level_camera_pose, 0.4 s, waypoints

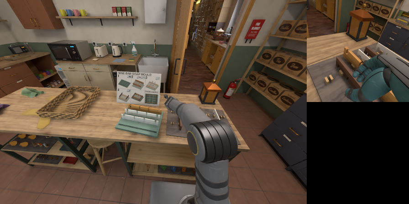R 161 515 547, -19 88 44, 95 5 30, 25, tips 13 20 104, 18 58 105, 4 58 105. Base. Head 5 39. Camera 646, 0 63 78, 100 0 0
R540629387481588544595505530025t500500500i500500500m500500500 B500500500 E500500

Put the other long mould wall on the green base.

R566632389506587549599501487025i500499500 E499500
